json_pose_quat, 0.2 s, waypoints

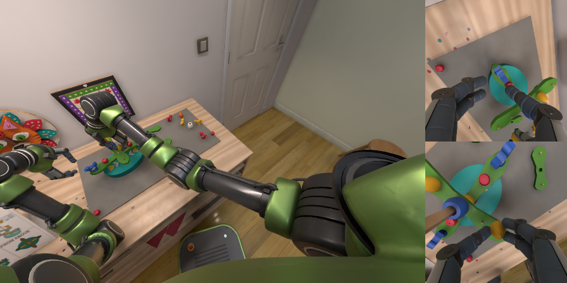R 563 294 196, -2 -7 -100, -13 -99 7, 15, tips 0 -15 146, 12 17 147, -12 16 146. L 500 457 211, 26 -3 -97, 96 -9 26, 28, tips 0 23 146, 12 -23 147, -12 -23 147. Base. Camera 106 -15 718, 58 -16 -80, -26 -97 0
{"right": {"position": [0.563, 0.294, 0.196], "rotation": [0.033, 0.997, -0.065, -0.006], "gripper": 0.015, "thumb": [0.000, -0.015, 0.146], "index": [0.012, 0.017, 0.147], "middle": [-0.012, 0.016, 0.146]}, "left": {"position": [0.500, 0.457, 0.211], "rotation": [0.098, 0.732, 0.669, 0.086], "gripper": 0.028, "thumb": [0.000, 0.023, 0.146], "index": [0.012, -0.023, 0.147], "middle": [-0.012, -0.023, 0.147]}, "base": [0.000, 0.000, 0.000]}

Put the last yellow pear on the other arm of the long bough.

{"right": {"position": [0.563, 0.322, 0.190], "rotation": [0.028, 0.998, -0.064, -0.004], "gripper": 0.000, "thumb": [0.000, -0.009, 0.144], "index": [0.012, 0.012, 0.145], "middle": [-0.012, 0.013, 0.145]}, "left": {"position": [0.500, 0.456, 0.211], "rotation": [0.097, 0.731, 0.669, 0.086], "gripper": 0.029}}
